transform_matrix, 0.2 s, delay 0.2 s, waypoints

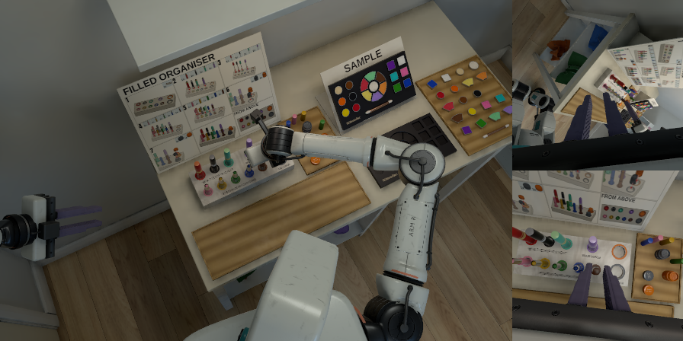R 561 -153 121, 32 4 -95, 12 -99 0, 22. L 478 291 261, 21 -62 -76, 80 -34 50, 23. Base. Camera 67 22 1284, 36 -11 -92, -31 -95 -1
right matrix: 0.938 0.121 0.324 0.561 0.114 -0.993 0.039 -0.153 0.326 0.001 -0.945 0.121; gripper: 0.022
left matrix: 0.567 0.797 0.209 0.478 0.707 -0.341 -0.619 0.291 -0.422 0.499 -0.757 0.261; gripper: 0.023
base: 0.000 0.000 0.000

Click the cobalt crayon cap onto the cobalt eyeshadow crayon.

right matrix: 0.927 -0.236 0.291 0.608 -0.226 -0.972 -0.068 -0.202 0.299 -0.002 -0.954 0.129
left matrix: 0.567 0.797 0.209 0.478 0.708 -0.341 -0.619 0.291 -0.422 0.498 -0.757 0.261
